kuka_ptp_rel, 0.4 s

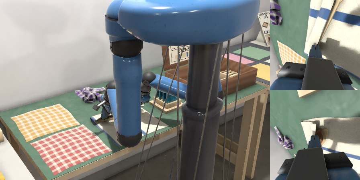R joints -25 -25 131 -18 -82 127, 363 -156 847, 47 -11 -87, -85 20 -49, 2. L joints -35 -9 117 -10 -81 -69, 425 22 840, 47 -11 -88, -85 20 -48, 2. Torso joints 672. Base. Camera -681 1035 1678, 60 -68 -42, -75 -66 -1

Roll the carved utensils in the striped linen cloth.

R: PTP_REL {A1 -4.43, A2 -2.68, A3 0.91, A4 -0.42, A5 -1.59, A6 4.36}
R: GRIP(3.0)
L: PTP_REL {A1 -1.21, A2 -1.85, A3 1.26, A4 0.01, A5 -1.77, A6 1.22}
L: GRIP(3.0)
